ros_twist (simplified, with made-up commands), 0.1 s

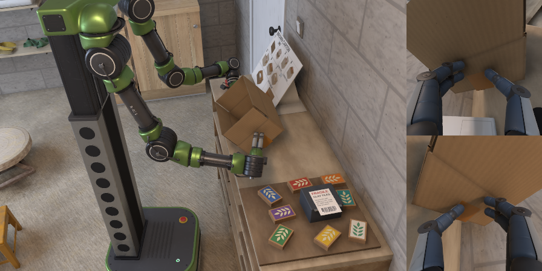R 564 -36 123, 15 99 5, 7 -6 100, 36, tips 0 -27 145, 12 26 146, -12 26 146. L 511 265 124, 38 -92 -2, -30 -11 -95, 36, tips 0 28 146, 12 -26 146, -12 -26 147. Base. Camera 503 -1363 1193, -10 78 -61, 99 6 -8

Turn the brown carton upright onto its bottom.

right_twist: {linear: {x: -0.021, y: -0.010, z: -0.040}, angular: {x: -0.22, y: 0.80, z: -0.30}}
right_gripper: {position: 0.036}
right_thumb: {thumb_x: 0.000, thumb_y: 0.000, thumb_z: 0.000}
right_index: {index_x: 0.000, index_y: 0.000, index_z: 0.000}
right_middle: {middle_x: 0.000, middle_y: 0.000, middle_z: 0.000}
left_twist: {linear: {x: -0.019, y: -0.003, z: -0.034}, angular: {x: 0.12, y: 0.69, z: 0.57}}
left_gripper: {position: 0.037}
left_thumb: {thumb_x: 0.000, thumb_y: 0.000, thumb_z: 0.000}
left_index: {index_x: 0.000, index_y: 0.000, index_z: 0.000}
left_middle: {middle_x: 0.000, middle_y: 0.000, middle_z: 0.000}
cmd_vel: {linear: {x: 0.000, y: 0.000}, angular: {z: 0.00}}
